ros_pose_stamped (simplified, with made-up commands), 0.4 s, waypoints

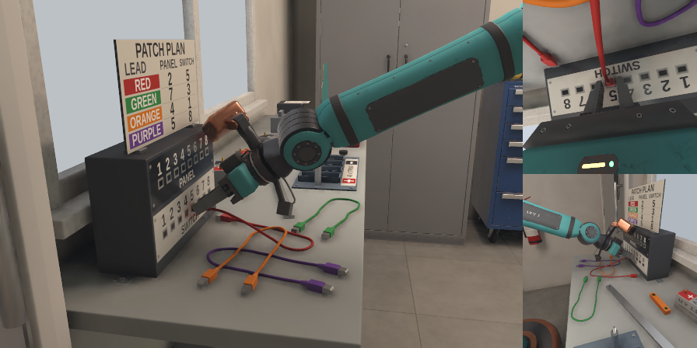R 728 -34 65, 82 -9 -56, 10 99 0, 24. Camera 526 750 349, 11 -95 -27, -99 -11 -2
pose: {position: {x: 0.7283, y: -0.0344, z: 0.0653}, orientation: {x: 0.046, y: 0.883, z: -0.026, w: 0.467}}
gripper: {position: 0.0237}

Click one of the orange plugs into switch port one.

pose: {position: {x: 0.7046, y: -0.0306, z: 0.0790}, orientation: {x: 0.042, y: 0.886, z: -0.023, w: 0.461}}
gripper: {position: 0.0267}
